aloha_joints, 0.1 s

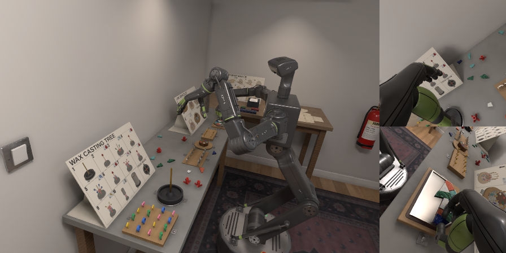R joints 77 74 -91 68 130 -79 -100, 424 -461 31, 1 0 -100, 9 100 0, 5, tips 18 32 107, 18 59 108, 7 45 63, -10 43 56, -22 41 51. L joints 83 68 -31 104 78 -109 26, 428 389 360, 1 0 -100, -100 -1 -1, 96, tips 15 12 123, 21 -106 124, 4 -106 125, -13 -107 122, -28 -104 102. Torso joints 420. Base. Camera 136 1361 736, 27 -88 -40, -94 -32 7
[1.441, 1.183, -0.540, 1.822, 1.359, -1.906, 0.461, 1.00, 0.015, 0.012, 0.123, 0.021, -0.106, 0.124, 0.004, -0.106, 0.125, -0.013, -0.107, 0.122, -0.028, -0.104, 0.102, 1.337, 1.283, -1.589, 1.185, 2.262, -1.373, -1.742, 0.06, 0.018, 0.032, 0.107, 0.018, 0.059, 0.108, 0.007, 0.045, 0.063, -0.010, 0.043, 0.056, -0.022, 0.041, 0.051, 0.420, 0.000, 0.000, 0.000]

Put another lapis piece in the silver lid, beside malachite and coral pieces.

[1.441, 1.183, -0.540, 1.822, 1.359, -1.906, 0.461, 1.00, 0.015, 0.012, 0.123, 0.021, -0.106, 0.124, 0.004, -0.106, 0.125, -0.013, -0.107, 0.122, -0.028, -0.104, 0.102, 1.336, 1.282, -1.588, 1.193, 2.260, -1.368, -1.734, 0.00, 0.018, 0.036, 0.105, 0.019, 0.053, 0.106, 0.007, 0.045, 0.063, -0.011, 0.042, 0.056, -0.021, 0.041, 0.052, 0.420, 0.000, 0.000, 0.000]
